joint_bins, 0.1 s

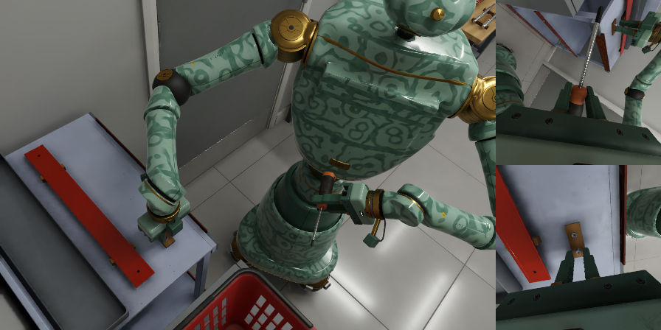R joints 63 50 -58 83 108 -115 0, 516 -361 955, 0 0 -100, -90 43 0, 18. L joints 58 37 -69 126 92 -61 97, 335 -34 1036, -4 -80 -60, 7 -60 80, 26. Torso joints 378. Base. Camera 870 -167 1838, -58 -7 -81, -31 94 14

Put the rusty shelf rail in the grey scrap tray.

125 140 131 137 134 129 122 49 128 128 128 128 128 128 128 0 128 128 128 128
